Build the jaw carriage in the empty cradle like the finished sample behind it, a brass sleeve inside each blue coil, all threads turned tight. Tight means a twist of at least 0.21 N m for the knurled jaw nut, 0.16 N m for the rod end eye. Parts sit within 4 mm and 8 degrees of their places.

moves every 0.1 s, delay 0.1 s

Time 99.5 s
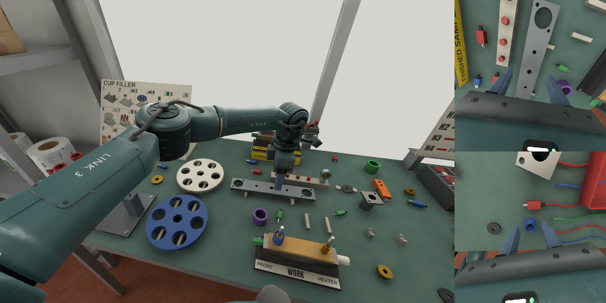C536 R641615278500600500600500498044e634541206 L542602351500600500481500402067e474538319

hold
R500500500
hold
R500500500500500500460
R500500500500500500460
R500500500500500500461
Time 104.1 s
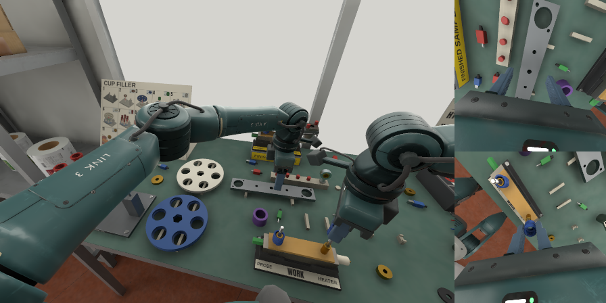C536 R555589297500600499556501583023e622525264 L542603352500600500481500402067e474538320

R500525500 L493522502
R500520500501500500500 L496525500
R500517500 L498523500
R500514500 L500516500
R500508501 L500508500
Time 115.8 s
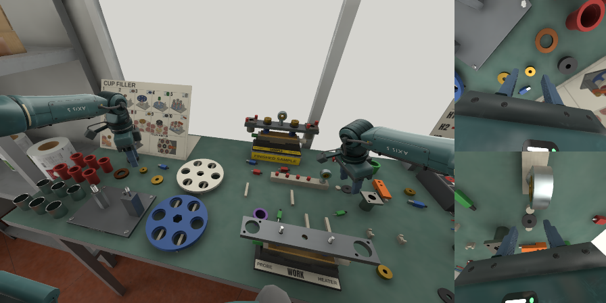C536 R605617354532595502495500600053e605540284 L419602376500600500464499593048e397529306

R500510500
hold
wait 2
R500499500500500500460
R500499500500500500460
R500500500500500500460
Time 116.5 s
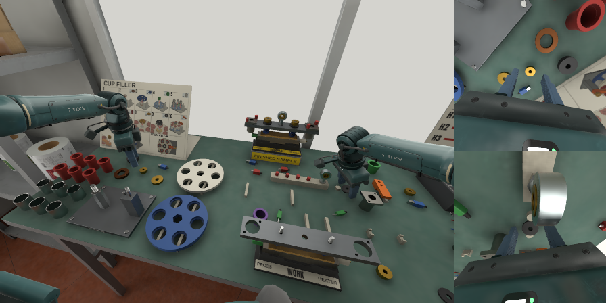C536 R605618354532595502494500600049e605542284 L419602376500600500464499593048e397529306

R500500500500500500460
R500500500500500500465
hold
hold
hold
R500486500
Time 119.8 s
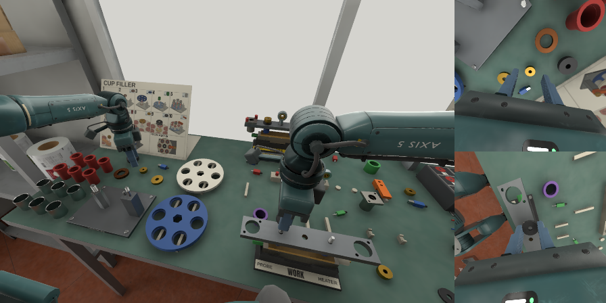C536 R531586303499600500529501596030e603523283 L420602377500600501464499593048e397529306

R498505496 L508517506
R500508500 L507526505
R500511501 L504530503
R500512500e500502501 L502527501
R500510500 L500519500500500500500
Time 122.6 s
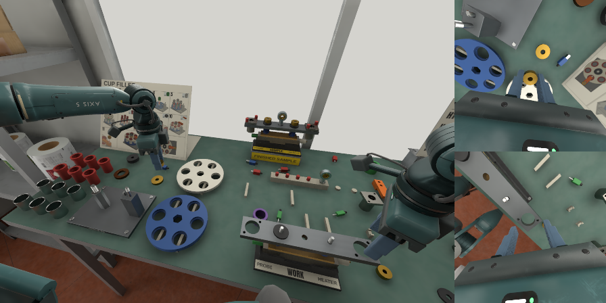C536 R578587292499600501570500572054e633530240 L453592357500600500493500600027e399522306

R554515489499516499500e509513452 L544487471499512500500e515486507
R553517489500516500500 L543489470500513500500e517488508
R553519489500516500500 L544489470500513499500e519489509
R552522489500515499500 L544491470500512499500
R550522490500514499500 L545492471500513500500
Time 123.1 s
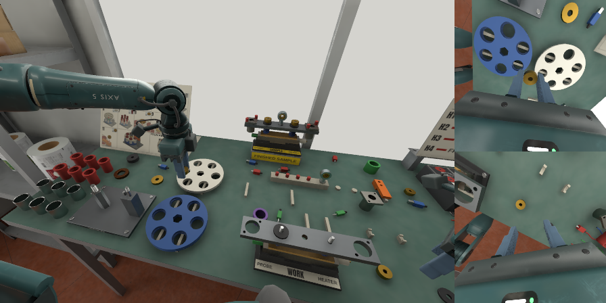C536 R606596286499600500587501549054e636537217 L476586341500600500516500599027e409515310

R541519491500512499500 L545494470499513500500
R530515494500509500500 L545495470499513500500
R516508497 L545496470500513499500
L544497470500512499500
R500500500500500499500 L544499470500512500500e541492508
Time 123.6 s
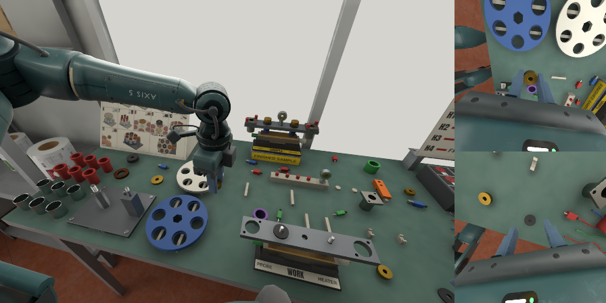C536 R620602283499600500593501537054e635540210 L502583323500600500541500591027e427511316

L545500470500513500500e544493506
L545501470500513499500e545495504
L543502471499512499500e544500503
L537502475499510500500
L528502481500508500500
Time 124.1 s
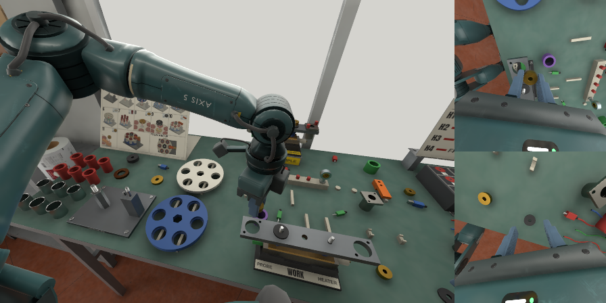C536 R619602283500600500593500537054e635540210 L522584309499600499558501581027e450509318

L516500490500505499500
L505500497
L500500500
hold
hold
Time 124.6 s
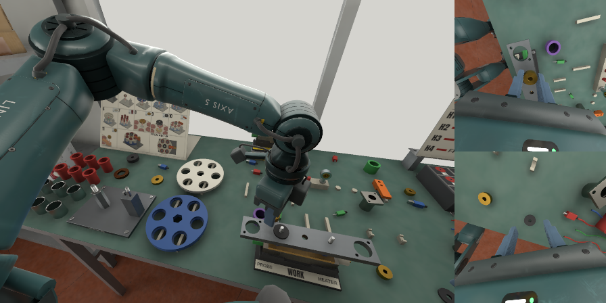C536 R619602283500600500593500537054e635540210 L526584307500600499562500578027e454509318

hold
hold
L505501496501500500500
L510501491501500501500
L512501489501500501500
L510502491
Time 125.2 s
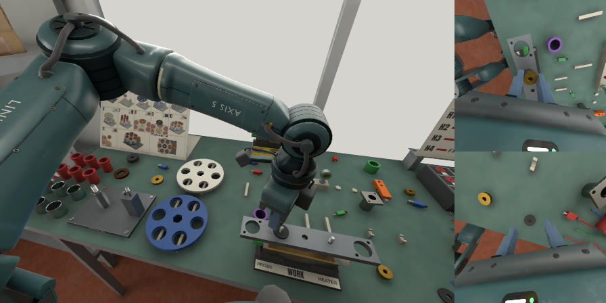C536 R619602283500600500593500537054e635540210 L529585304499600500562500578027e458509317

L506503495
L502505498
L500507500
L500509500
L500509500
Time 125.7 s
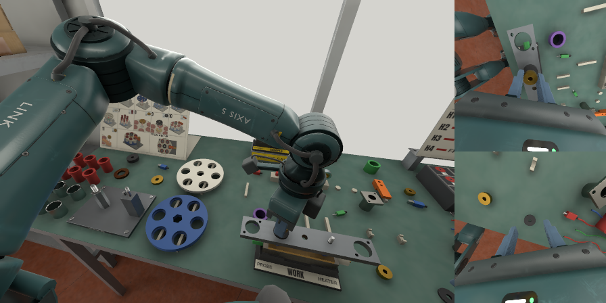C536 R619602283500600500593500537054e635540210 L531588302499600501562500578027e461510317

L500507500
L500504500
R500500500
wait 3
L500504500500524500500
L500504500500548500500
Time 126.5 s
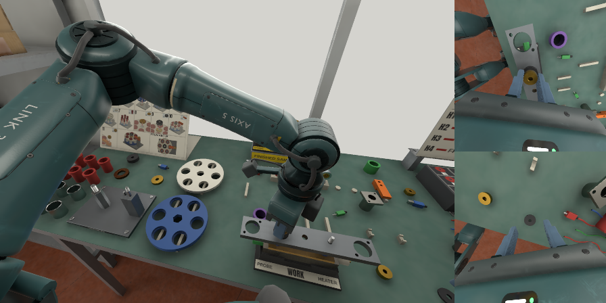C536 R619602283500600500593500537054e635540210 L531589303499600501571500570027e461512318

L500504500500559501500
L500503500500560501500
L500503500500560501500
L500503500500560501500
L500503500500561501500
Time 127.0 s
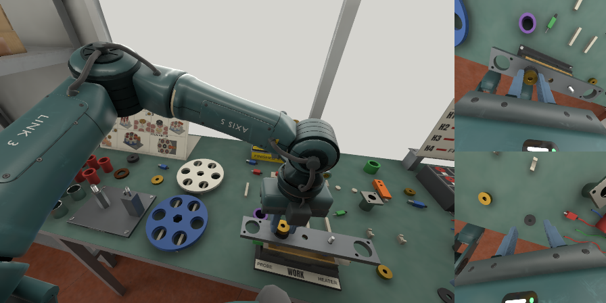C536 R619602283500600500593500537054e635540210 L531589302500600501592501461027e460518320

L500503500500561501500
L500503500499560501500
L500503500500560501500e502507501
L500502500500560501500
L500502500500560501500
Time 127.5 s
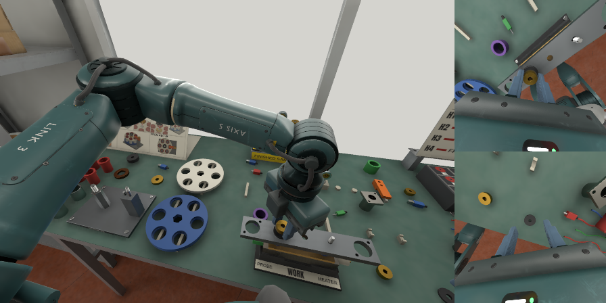C536 R619602283500600500593500537054e635540210 L531589302500600501519501402027e459522322

L500502500500561501500
L500502500500561501500
L500502500500560501500
L500502500500560501500
L500502500500560501500
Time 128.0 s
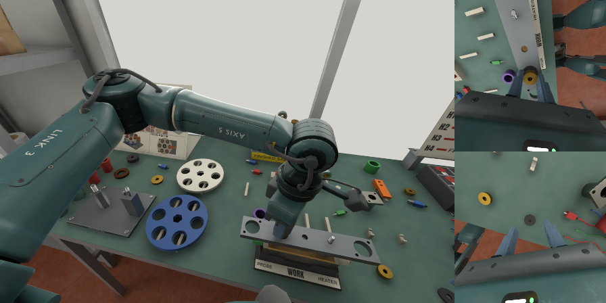C536 R619602283500600500593500537054e635540210 L531589302500600501415500447027e459526323

L500502500500560501500
L500501500500560501500
L500501499500561501500e502503500
L500501499500561502500
L500501500500560502500
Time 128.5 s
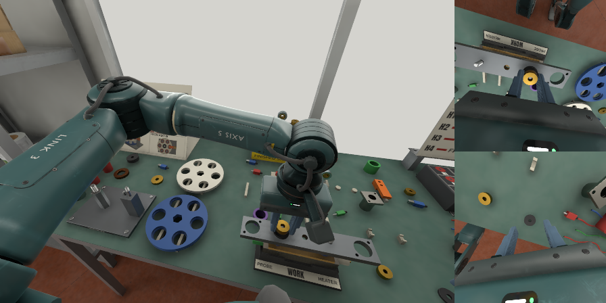C536 R619602283500600500593500537054e635540210 L531589302500600501409500541027e459529323

L500501500500560502500
L500500500500559501500
L500500500500559501500
L499500500500555501510
L499500500500535501500
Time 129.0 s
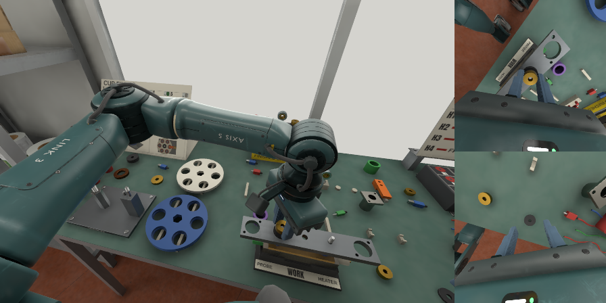C536 R619602283500600500593500537054e635540210 L531589302500600501499499600034e458532323

L500500500500514501500
hold
hold
hold
L500500500501475500500
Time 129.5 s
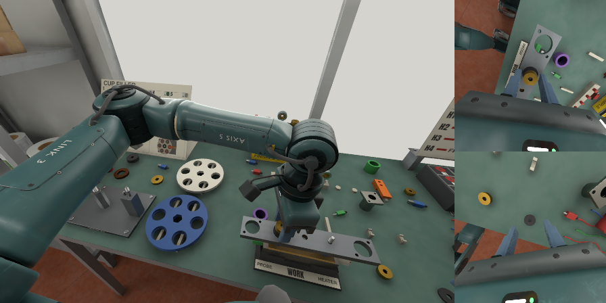C536 R619602283500600500593500537054e635540210 L531589302499600501505499600037e459532323

L500500500501451499500e501493499
L500500500500441499500
L499500500500440499500
L500500500500439499500
L500500500500439499500
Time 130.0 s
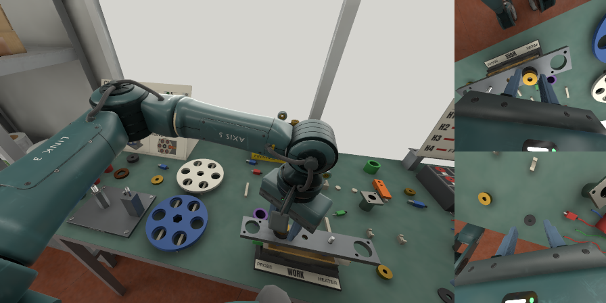C536 R619602283500600500593500537054e635540210 L531589302500600501418499558037e459530323

L500500500500439499500
L500500500500440500500e500492499
L500500500500440500500
L501500500500440499500
L500500500501440499500
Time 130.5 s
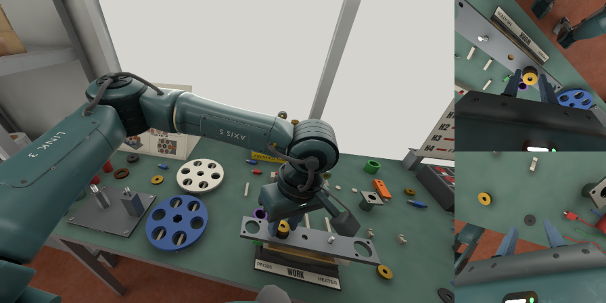C536 R619602283500600500593500537054e635540210 L531589302499600501412500452037e459527322

L500500500501440499500
L500500500500440499500
L500500500500440499500e501491498
L500500500500439499500
L500500500500440499500
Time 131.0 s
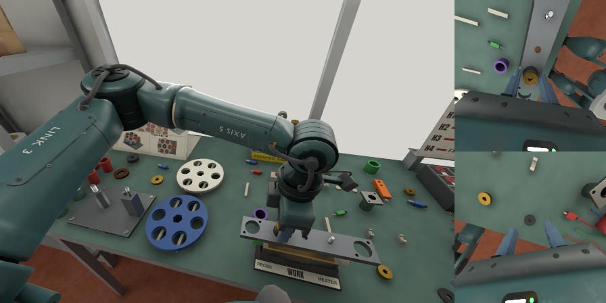C536 R619602283500600500593500537054e635540210 L531589302500600501514501401037e459523322

L500500500500440500500
L500500500500440500500
L500500500500440499500
L500500500501440499500e502487496
L500500500500440499500
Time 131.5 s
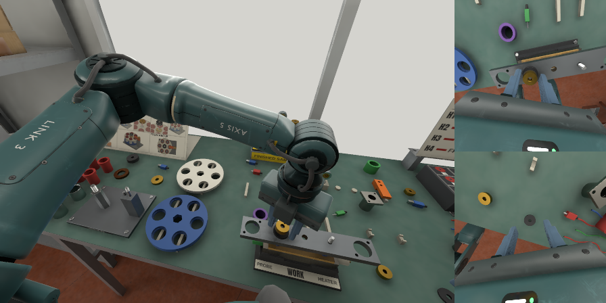C536 R619602283500600500593500537054e635540210 L531589302500600501590501457037e460518320

L500500499500440500500
L500500500500440500500
L500500500500439500500
L501499500501440499500
L500499500501448499463
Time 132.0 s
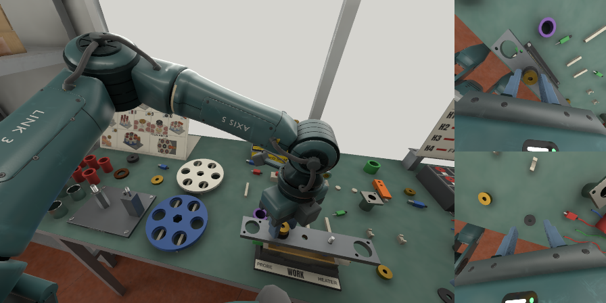C536 R619602283500600500593500537054e635540210 L531589302499600501579500561037e461512318

L500500500500489500500
L499501500499533501500
L500501500499555501500
L500501500500560501500
L500501500500561501500
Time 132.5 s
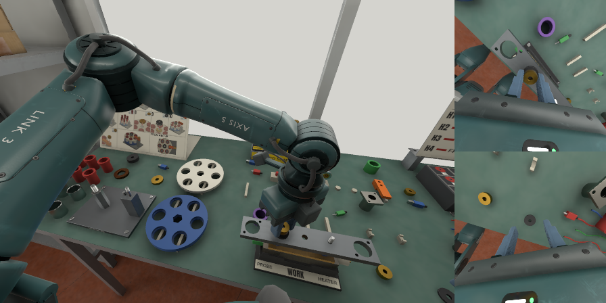C536 R619602283500600500593500537054e635540210 L531589302500600501600500510027e460515319

L500501500499561501500
L500501500499561501500e498509503
L500501500500561501500
L500501500500561501500
L500501500500560501500
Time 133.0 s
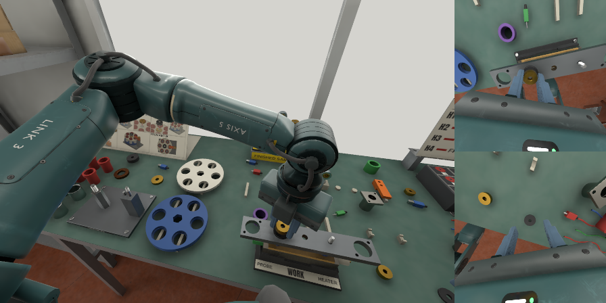C536 R619602283500600500593500537054e635540210 L531589302500600501562501421027e459520321

L501501500500560501500
L501501500500561501500
L501501500500560501500
L501501500500560501500
L501501500500560501500e500504501
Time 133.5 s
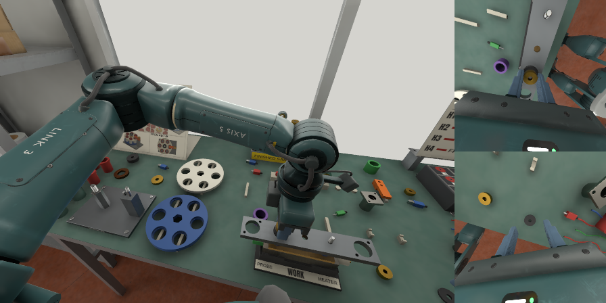C536 R619602283500600500593500537054e635540210 L531589303499600501448500414027e459525322

L501501500500561500500
L500501500500561501500
L500501499500560501500
L500501499499560501500
L500501499499561501500
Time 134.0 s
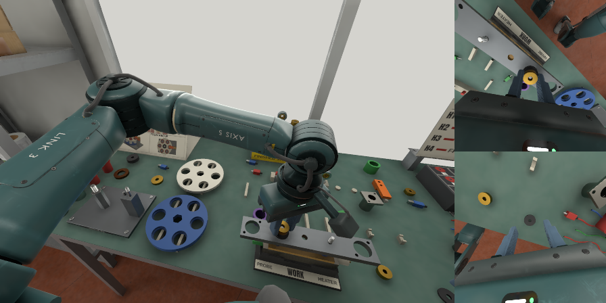C536 R619602283500600500593500537054e635540210 L531589302500600501400500497027e458528323

L500501499500561502500
L500501499500560502500
L500501499500560502500
L499501500500561502500
L499501500500560502500
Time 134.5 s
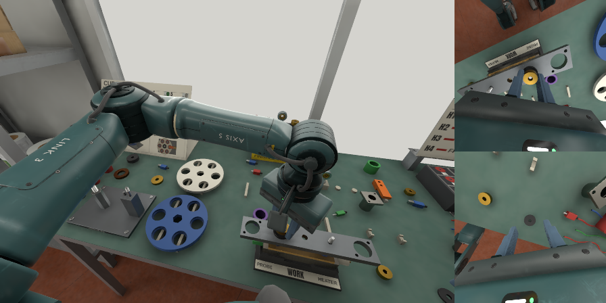C536 R619602283500600500593500537054e635540210 L531589302500600501462499593027e458531323

L499501500500552501510e500501500
L499501500500512501500
L500500500501467500500
L500500500501444500500
L500500500500440500500
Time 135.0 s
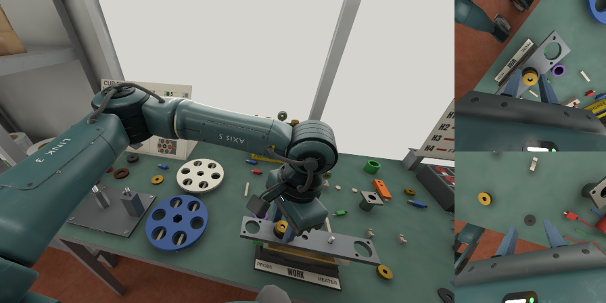C536 R619602283500600500593500537054e635540210 L531589302499600501450499587037e459531323

L500500500500440499500
L500500500500440499500e500492499
L500500500500440499500
L500499500501439499500
L500500500501440499500
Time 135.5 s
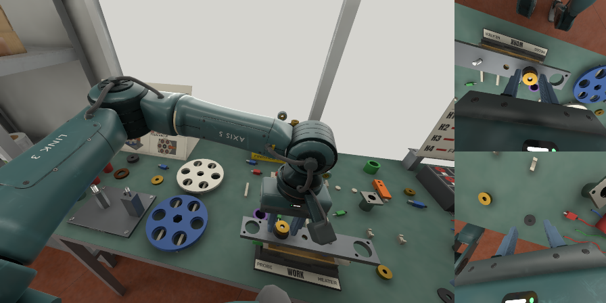C536 R619603283500600500593500537054e635540210 L531590302499600501400499494037e459528323

L501500500500440499500
L500500500500440499500
L500500500500440500500
L500500500500440499500e501491498
L500500500500440499500
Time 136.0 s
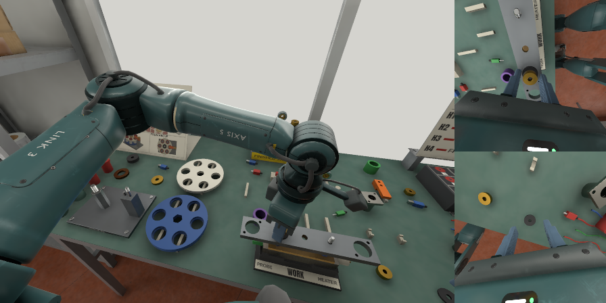C536 R619602283500600500593500537054e635540210 L531589302499600501470501405037e459525322

L500499500500439499500
L500500500500439499500
L500500500501440500500
L500500500500440500500
L500500500500440499500
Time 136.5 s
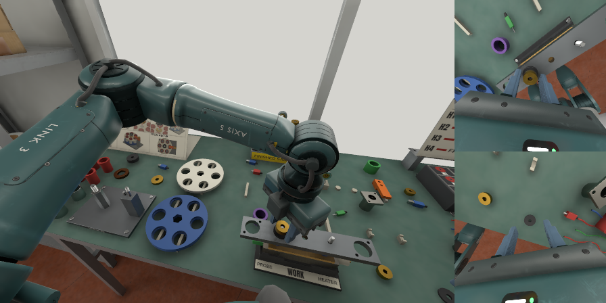C536 R619602283500600500593500537054e635540210 L531589302499600501564501423037e460521321

L500500500500440499500e500488497
L500500500501440499500
L500500500501440500500
L500500500500440500500
L500500500500440499500
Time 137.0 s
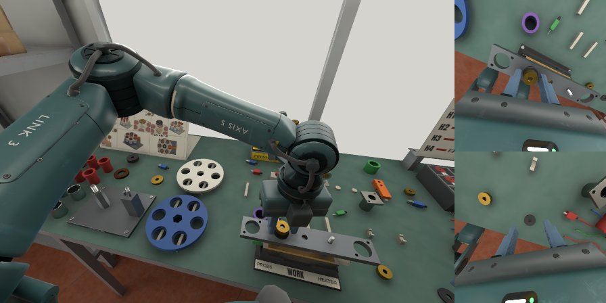C536 R619602283500600500593500537054e635540210 L531590303499600501595501532037e460516319

L500500499500440499500
L500499499500444499500
L500500500500464500500
L500500501500486500500
hold
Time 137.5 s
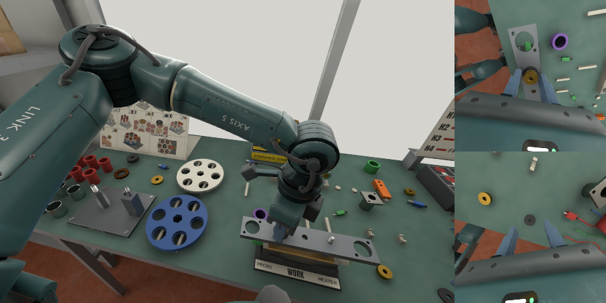C536 R619602283500600500593500537054e635540210 L531589302499600501555500583037e461512318

L500500500
L500500500500505500463
L500500500500525500500
L500500500500547501500
L500500500500558501500
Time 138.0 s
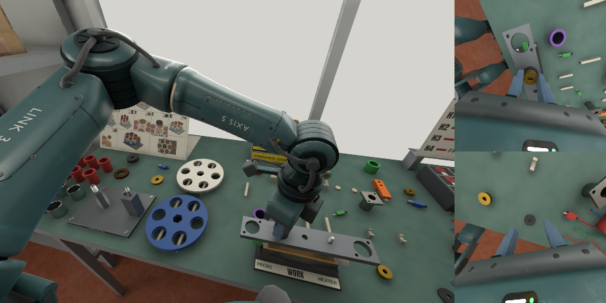C536 R619602283500600500593500537054e635540210 L531589302499600501586500550026e461514319

L500500500500560501500
L500500500500560501500e498508503
L500500500499560501500
L500500500500560501500
L500500500500561501500
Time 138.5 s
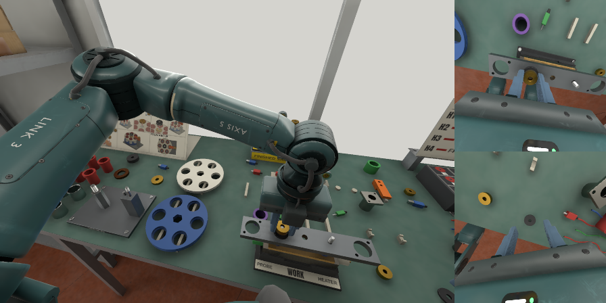C536 R619602283500600500593500537054e635540210 L531589302500600501584501446026e459519321

L500500500500561501500
L500500500500561501500
L500500500500560501500
L500500500500560501500
L500501500500560501500
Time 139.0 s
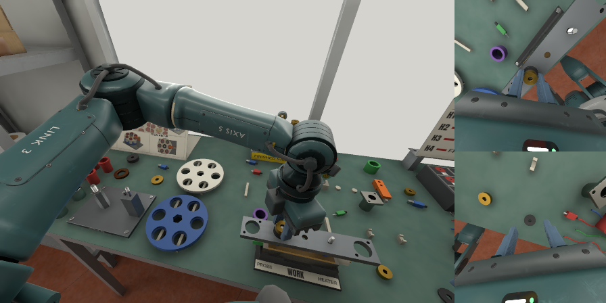C536 R619602283500600500593500537054e635540210 L531589302500600500501500400026e459524322

L500501500500560501500e502503500
L500501500500561501500
L500501500500561501500
L500501500500560501500
L500501500500560501500
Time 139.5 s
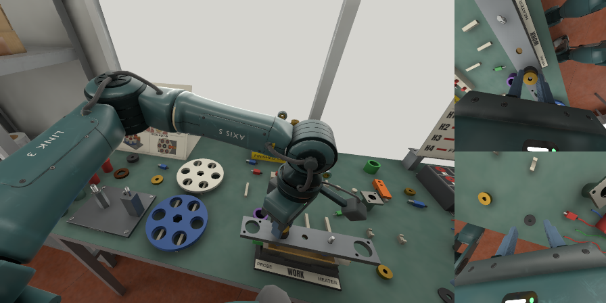C536 R619602283500600500593500537054e635540210 L531589302500600501411500455026e459527323

L500501500500560501500
L500501500500561501500
L500501500500561502500
L500501500500560502500
L500501500500560502500
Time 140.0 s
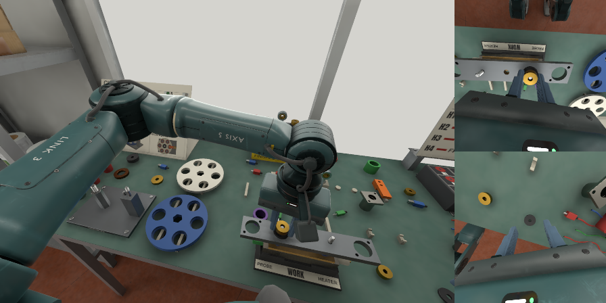C536 R619602283500600500593500537054e635540210 L531589302500600501419500559026e459531323

L500501500500560501500e501501500
L499501500500560501500
L499501500500552501511
L499501500501512501500
L500500500501468500500
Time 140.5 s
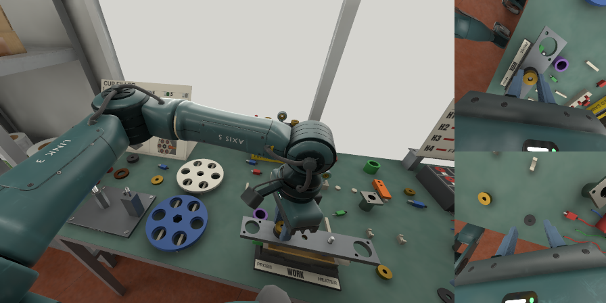C536 R619602283500600500593500537054e635540210 L531590302500600501481499598037e459532323

L500499500500444500500
L500500500500439500500
L500500500500440499500
L501500500501440499500e501493499
L500500500500440499500
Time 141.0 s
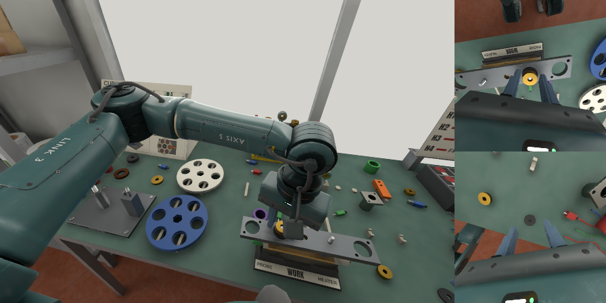C536 R619602283500600500593500537054e635540210 L531590302499600501408499538037e459530323

L500500500500440499500
L500500500500440499500
L500500500500439500500
L500499500500440500500e502490498
L500499500501440499500
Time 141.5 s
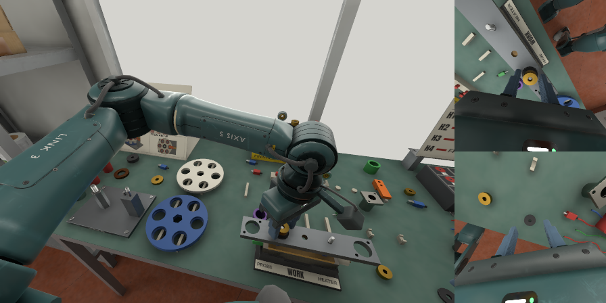C536 R619602283500600500593500537054e635540210 L531590302499600501424500435037e459527322

L500500500501440499500
L500500500500439499500
L500500500500439499500
L500500500500439499500
L500500500500440499500
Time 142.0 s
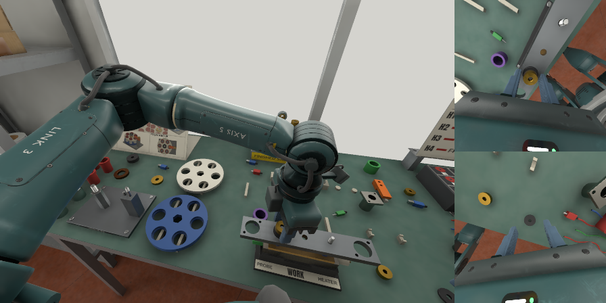C536 R619602283500600500593500537054e635540210 L531590302500600501535501406037e459523322

L500500500500440500500
L500500500500440500500e502489497
L500500500501440499500
L500499500501440499500
L500500499500440499500
